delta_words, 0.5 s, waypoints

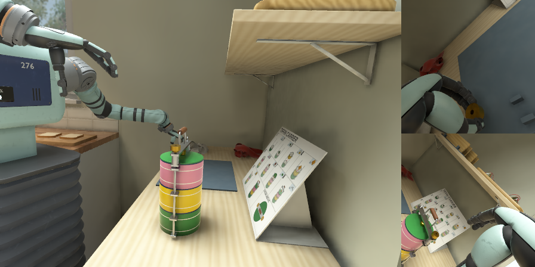R -222 -8 452, 38 91 18, 81 -42 40, 81, tips 13 -10 103, 20 89 104, 5 90 105. L -113 323 1192, 0 100 0, -98 0 -20, 20, tips 13 -23 104, 20 -56 105, 6 -56 105. Base. Camera 1259, 1 19 98, 100 -4 0

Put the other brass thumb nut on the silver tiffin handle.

R right 0t500500500i500500500m500500500 L right 33 up 69 near 89 tipnear 2 cw 2 tipleft 1 close 16t500491498i500503500m499506498 B500500500
